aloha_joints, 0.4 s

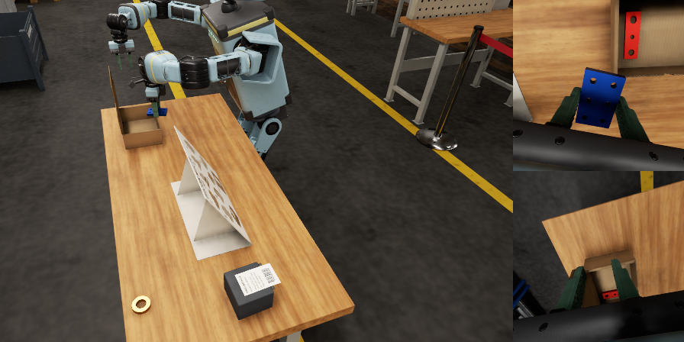R joints 112 43 -93 91 -82 87 -42, 524 -229 1042, -1 10 -100, -100 0 1, 38. L joints 118 38 -107 112 95 -78 56, 433 160 994, 0 1 -100, -27 -96 0, 50. Torso joints 479. Base. Camera 532 1650 1810, -28 -74 -62, -94 33 3
[2.052, 0.664, -1.863, 1.946, 1.652, -1.362, 0.978, 0.45, 1.956, 0.752, -1.627, 1.589, -1.429, 1.511, -0.734, 0.34, 0.479, 0.000, 0.000, 0.000]

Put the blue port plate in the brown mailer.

[1.960, 0.381, -1.870, 1.663, 1.644, -1.308, 1.128, 0.36, 1.954, 0.752, -1.627, 1.589, -1.429, 1.510, -0.734, 0.34, 0.479, 0.000, 0.000, 0.000]
